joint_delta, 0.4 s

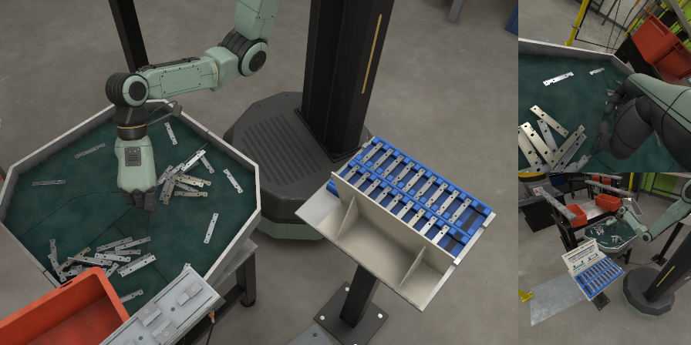R joints -17 16 97 27 -87 -45, 571 261 48, 1 0 -100, 40 92 1, 5, tips 22 38 129, 24 74 130, 8 51 88, -13 48 80. Torso joints 452. Base. Camera 620 923 1010, -26 -52 -81, -89 45 -1

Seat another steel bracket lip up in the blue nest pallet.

R497421615468491571499t500501500i500500500m500501501r500500500 B500500500
